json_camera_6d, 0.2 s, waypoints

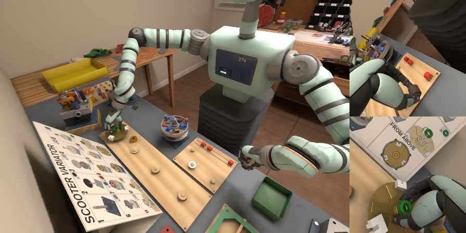R -287 64 770, 2 76 65, -76 44 -49, 23, tips 12 20 104, 20 55 105, 5 56 105. L 242 164 531, 3 75 66, 57 53 -63, 5, tips 13 -28 104, 13 -52 105, 6 -38 53. Base. Camera 580, -4 -75 -66
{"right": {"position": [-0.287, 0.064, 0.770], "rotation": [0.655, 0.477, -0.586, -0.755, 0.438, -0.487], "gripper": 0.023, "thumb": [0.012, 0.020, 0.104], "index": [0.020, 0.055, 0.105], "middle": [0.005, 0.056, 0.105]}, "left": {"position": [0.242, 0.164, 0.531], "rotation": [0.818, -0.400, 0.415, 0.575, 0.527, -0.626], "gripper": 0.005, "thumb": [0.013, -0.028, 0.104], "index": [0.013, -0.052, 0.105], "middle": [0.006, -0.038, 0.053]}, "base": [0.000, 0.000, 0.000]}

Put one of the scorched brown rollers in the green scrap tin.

{"right": {"position": [-0.287, 0.063, 0.769], "rotation": [0.655, 0.479, -0.585, -0.756, 0.438, -0.487], "gripper": 0.007, "thumb": [0.013, 0.034, 0.101], "index": [0.019, 0.047, 0.103], "middle": [0.005, 0.050, 0.103]}, "left": {"position": [0.282, 0.195, 0.513], "rotation": [0.764, -0.444, 0.467, 0.644, 0.490, -0.587], "gripper": 0.000, "thumb": [0.014, -0.043, 0.099], "index": [0.015, -0.037, 0.100], "middle": [0.006, -0.038, 0.053]}, "base": [0.000, 0.000, 0.000]}
